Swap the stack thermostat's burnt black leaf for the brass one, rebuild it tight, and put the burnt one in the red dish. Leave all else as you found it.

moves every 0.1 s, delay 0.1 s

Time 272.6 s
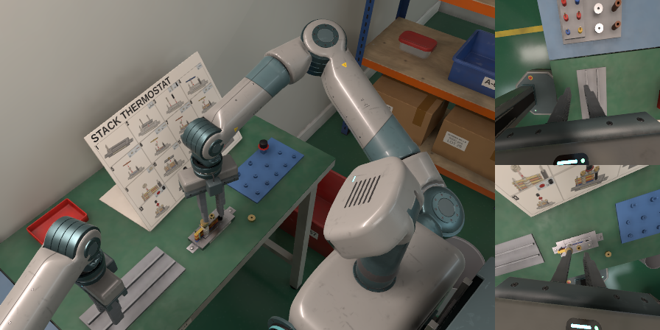C548 R476739420500600500579500561030e541653473 L426731352501600500420501561033e402676272

R518499506500430500500e513517514
R518499506500430500500
R518499506500430500500
R519500507500430500500
R519500507500430500500e514519513
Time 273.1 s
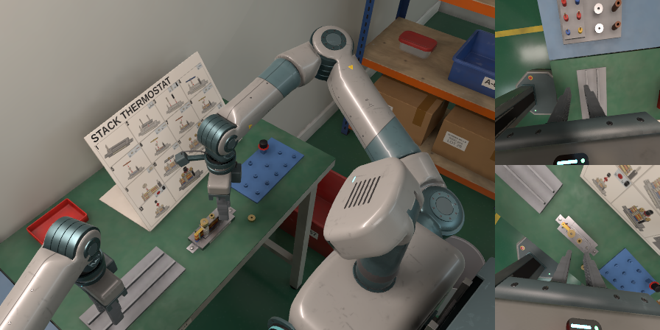C548 R484739423500600500485500599030e547662479 L426731352501600500420501561033e402676272

R519500507499431500500e515517512
R518499506499431500500e515515511
R518499506500430500500
R518499506500430500500
R518501506500430500500
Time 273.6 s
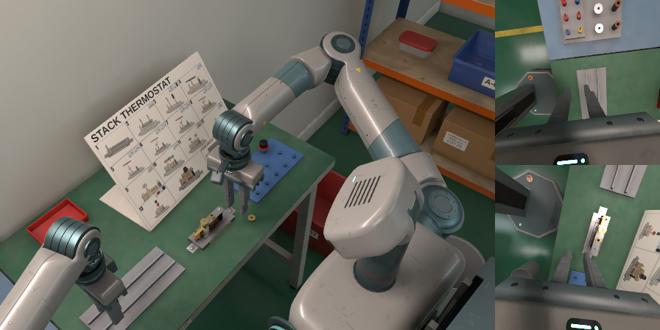C548 R491739426500600500406500535030e553669484 L426731352501600500420501561033e402676272

R518502506500431500500e514518509
R517505506500431500500e513517508
R515508506500430500500e511518507
R512512505500430500500e509521507
R509515503500430500500
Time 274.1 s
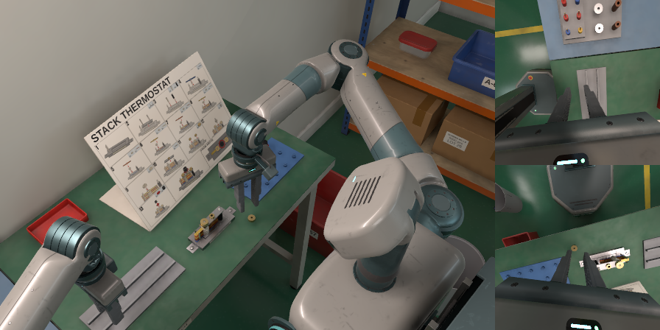C548 R498742428500600500424500435030e559677487 L426731352501600500420501561033e402676272

R506516501500430500500
R504517501500430500500
R503516500500439500500e499520502
R502513500500455500500e499513501
R501510500500471500500
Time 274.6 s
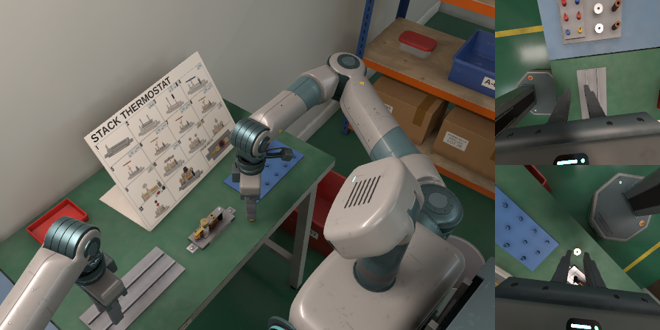C548 R499749429500600500509499400030e559686489 L426731352501600500420501561033e402676272

R501507500500482501500
R501505500500488501500
R501502500500493500500
R501501500
R501500499500499500500
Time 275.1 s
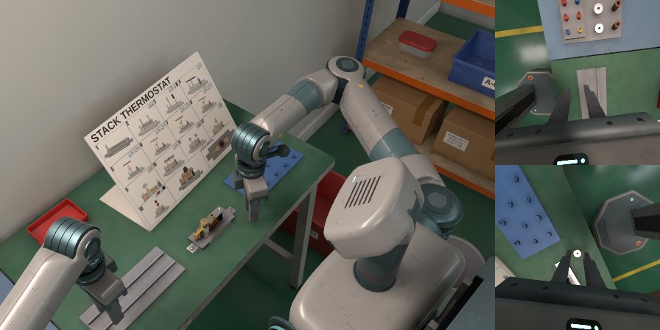C548 R499751429500600500528500404030e559688489 L426731352501600500420501561033e402676272

hold
hold
hold
R501504500
R502508500
R502511500
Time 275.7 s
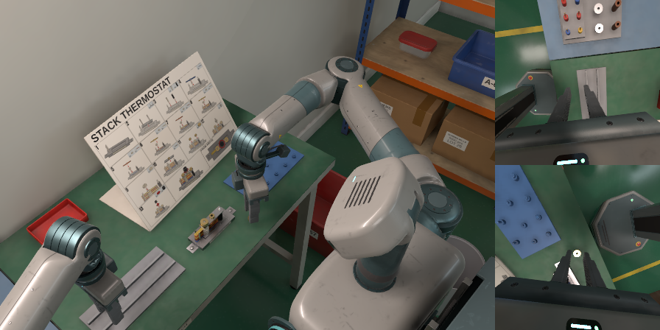C548 R499752429500600500528500404030e559689489 L426731352501600500420501561033e402676272

R502510500
hold
R501503500
hold
hold
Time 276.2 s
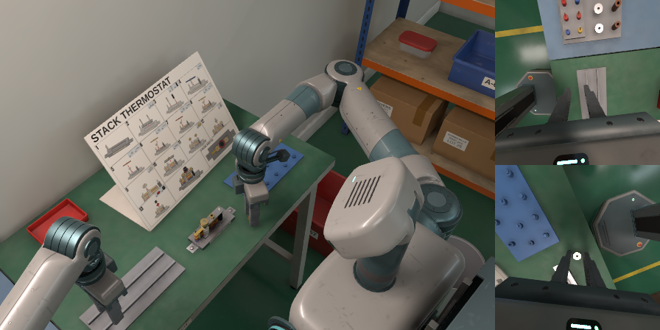C548 R499755429500600500528500404030e559691489 L426731352501600500420501561033e402676272

R501499500500500500480
hold
hold
hold
R502498500
R502491500
